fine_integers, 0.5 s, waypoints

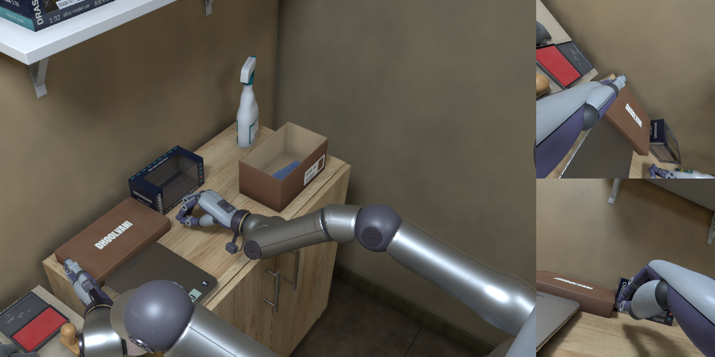R 728 255 50, 52 57 -63, 68 17 72, 0, tips 16 47 137, 23 59 138, 6 57 138, -12 56 134. L 626 456 94, 72 -69 -7, -60 -67 44, 33, tips 61 -114 82, 33 -158 106, 5 -170 111, -22 -160 106. Camera -213 522 1007, 67 -36 -65, -45 -89 3
72753,25508,4958,14574,22834,12752,0,1620,4726,13673,2307,5877,13788,550,5674,13789,-1224,5638,13374,62639,45598,9367,18367,-2948,14181,3314,6110,-11446,8160,3343,-15841,10569,550,-16979,11115,-2223,-16025,10634

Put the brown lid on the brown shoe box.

73649,25503,4358,14578,22828,12747,0,1650,5106,13552,2308,5584,13681,550,5553,13744,-1277,5715,13376,62281,45329,9367,18336,-3001,14139,3326,6042,-11430,8157,3366,-15842,10565,550,-16918,11178,-2211,-16026,10635
